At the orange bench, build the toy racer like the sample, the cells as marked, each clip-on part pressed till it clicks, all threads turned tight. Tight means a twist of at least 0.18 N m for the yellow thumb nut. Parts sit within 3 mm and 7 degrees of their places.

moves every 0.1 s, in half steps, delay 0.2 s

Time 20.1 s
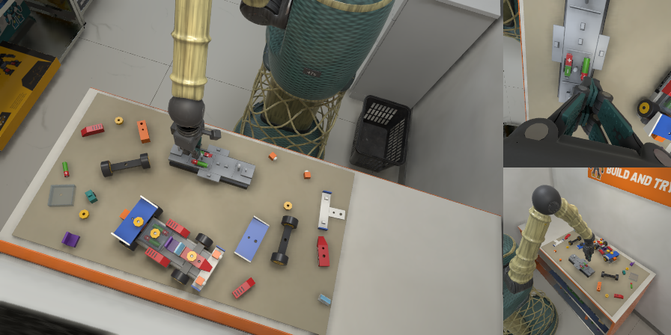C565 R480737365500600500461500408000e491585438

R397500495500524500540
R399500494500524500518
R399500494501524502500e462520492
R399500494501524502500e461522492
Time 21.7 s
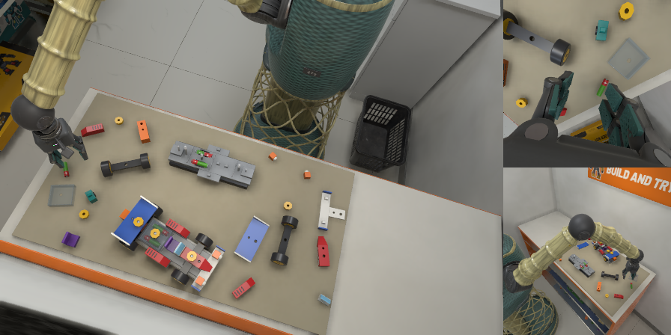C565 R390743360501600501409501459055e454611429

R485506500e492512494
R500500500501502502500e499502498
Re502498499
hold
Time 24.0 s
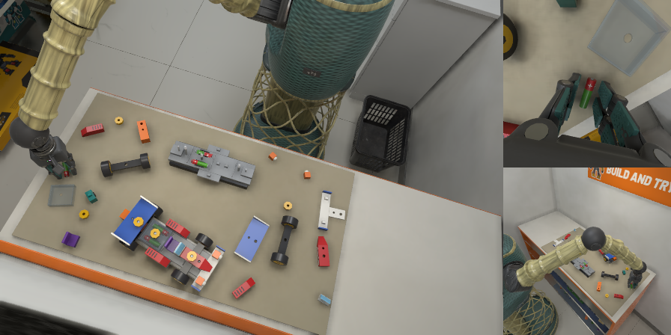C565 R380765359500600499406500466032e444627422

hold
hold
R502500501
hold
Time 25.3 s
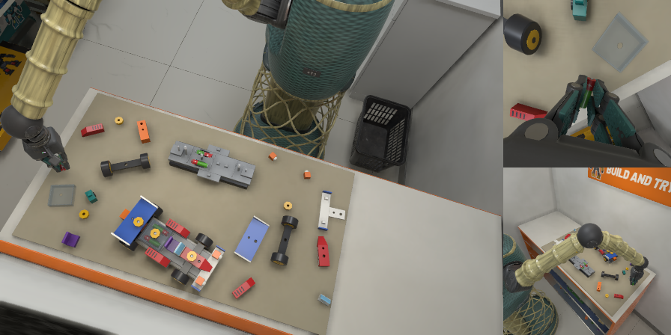C565 R382751359500600499409499458013e447620427

R552452507499486498500e532456525
R561464510502486499500e531458523
R569472510502484499500e532460520
R582484511500482500500e536462519
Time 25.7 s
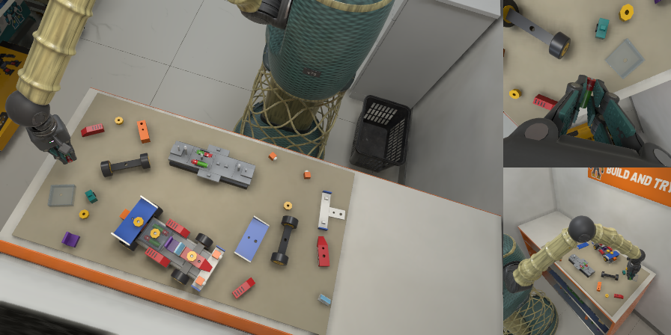C565 R391739360499600499415499448013e454610433

R592492512500482500500e538464519
R599496515501480498500
R603496514501478498500
R604498515500478500500
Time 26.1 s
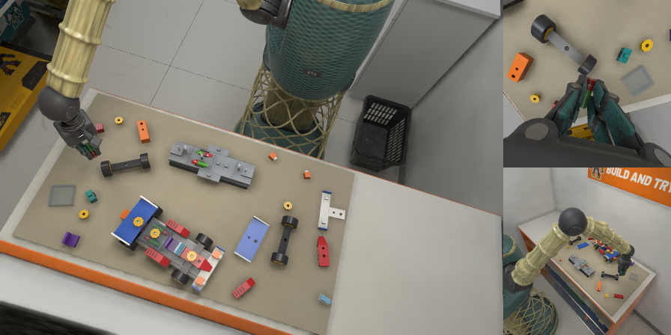C565 R410736363499600499422499437013e462601438

R606498515500478500500e540468518
R606498515501478498500e534472520
R604498515501478498500e537474515
R603500514499478498500e539476514
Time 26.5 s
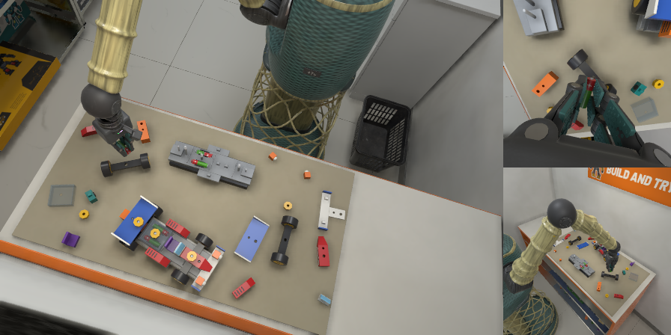C565 R433736367499600500434499424013e472593441

R604500515499478498500e540476512
R606498515499478498500e540478510
R605498513502478499500e538480510
R601498514502480499500
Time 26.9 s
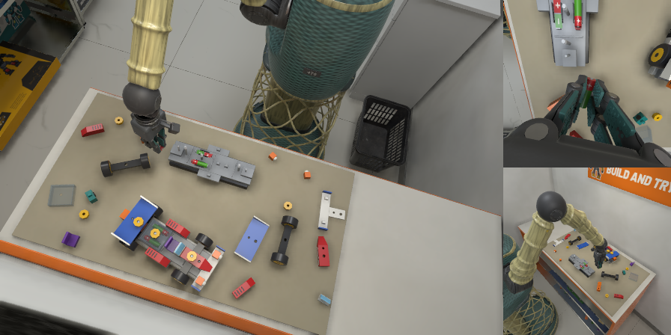C565 R456736370499600499448499414013e482587444

R601498514499480498500
R595500514499480498500
R580504512501482498500
R552522507501488498500
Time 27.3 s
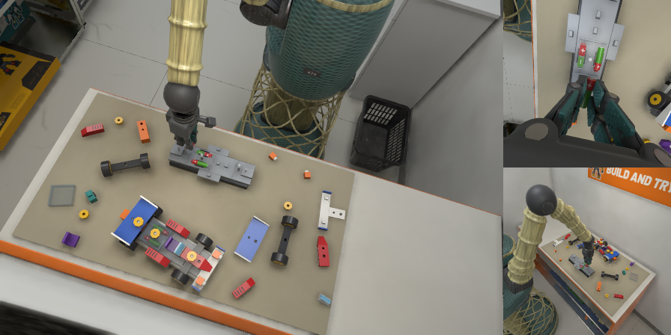C565 R476736373499600500461499408013e492583445

R528540503499494498500e494512469
R510544499499496498500
R502538499
R500522500
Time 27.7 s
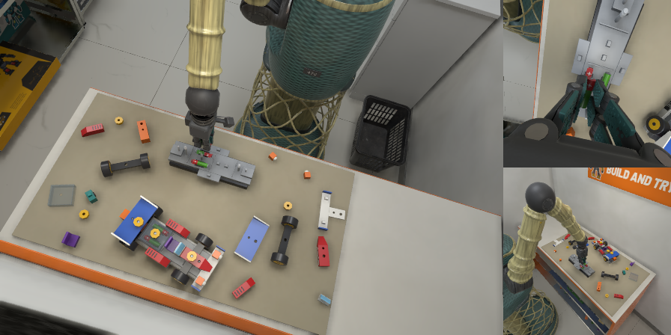C565 R489742375500600500470500404013e496583441

hold
hold
hold
hold
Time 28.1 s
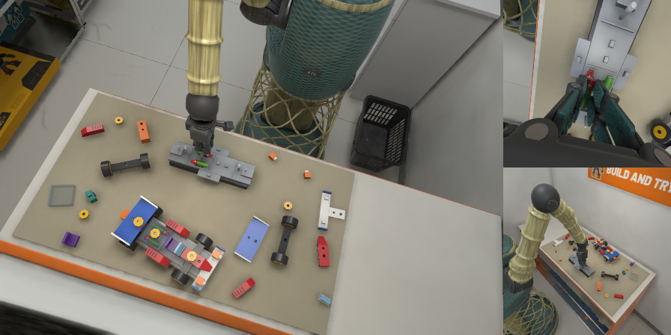C565 R489746375500600500471500404013e495585436

hold
R499500498
hold
hold
hold
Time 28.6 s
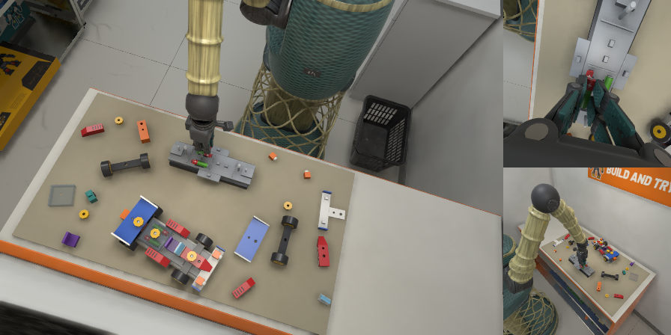C565 R488746375500600500471500404013e495585436

hold
R501500502
R501506502
R501510502498502501500
R501510502
R502510501500500500500
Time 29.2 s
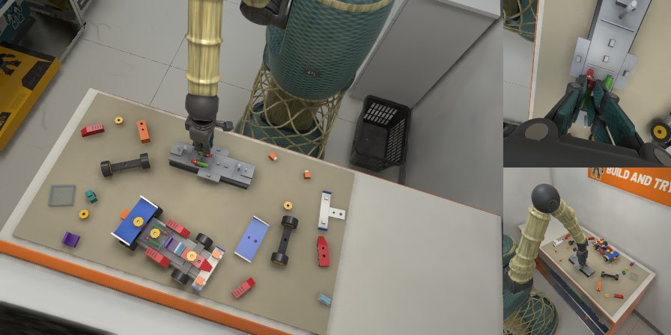C565 R488746375500600500471500404013e495585436

R502510499
R499510498
R500510500
R501510502
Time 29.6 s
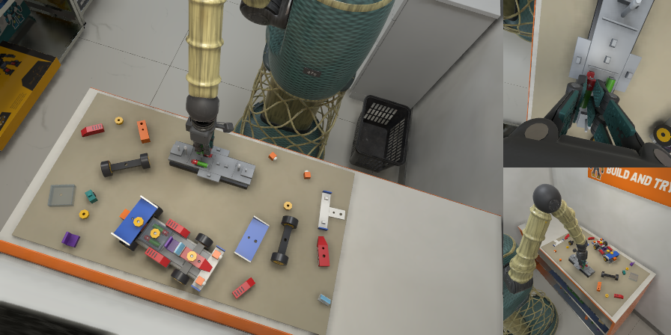C565 R489749375500600500470499404013e495586434

R500510500
R500510500
R500510500
R502510499
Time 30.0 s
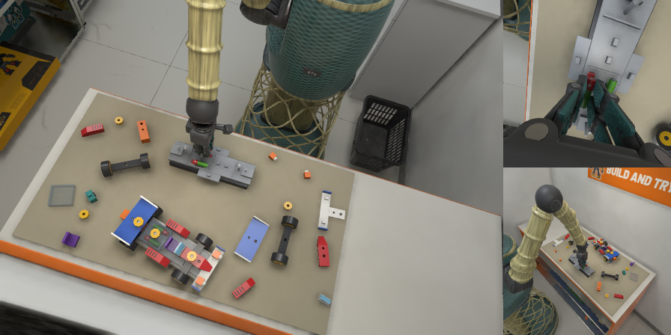C565 R488751375500600500470499404013e495587431

R502510499
R500510500
R500510500
R501508502
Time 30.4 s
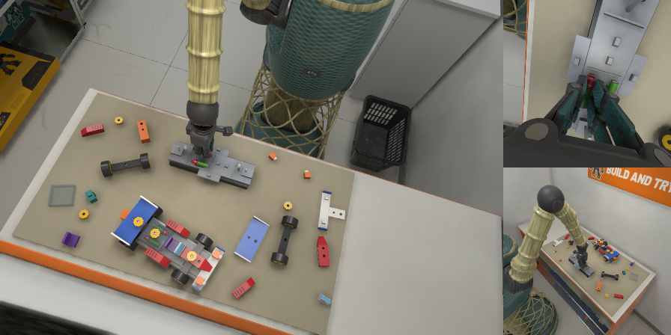C565 R489754375500600500470500404013e495589429

hold
hold
R502500499500500500510
R502500499500500500507
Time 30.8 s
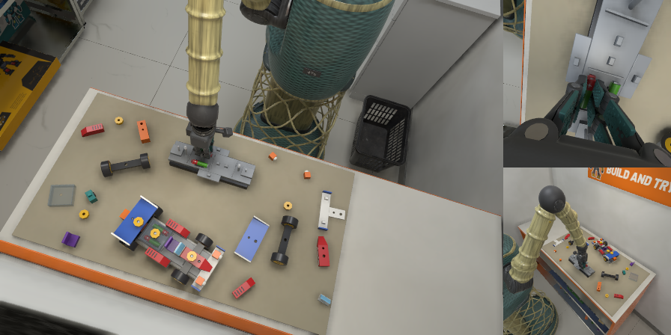C565 R488755375500600499470499404013e495589427

hold
hold
R500496500
R500484500
